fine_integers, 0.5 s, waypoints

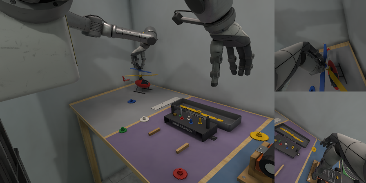R 483 -214 273, 0 0 -100, 100 0 0, 104, tips 9 -10 133, 25 112 135, 7 113 135, -11 113 131. L 676 508 177, 0 0 -100, 46 -89 0, 15, tips 16 -33 135, 25 -64 136, 7 -64 136, -11 -44 71. Base. Camera 37 -474 424, 49 80 -34, 83 -55 -12
48252,-21416,27303,-22204,-22216,32,10370,876,-996,13308,2489,11224,13492,652,11267,13535,-1138,11307,13135,67599,50790,17668,-30502,-7407,-36,1489,1563,-3318,13488,2544,-6410,13593,689,-6444,13602,-1075,-4375,7116,0,0,0

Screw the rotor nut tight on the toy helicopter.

48283,-21426,27285,-22199,-22211,25,10370,877,-994,13308,2491,11222,13493,655,11266,13535,-1140,11305,13136,67592,50701,17168,-30628,-6871,-15,0,1772,-4967,12969,2472,-5950,13333,661,-5822,13240,-1074,-4381,6583,0,22,-1
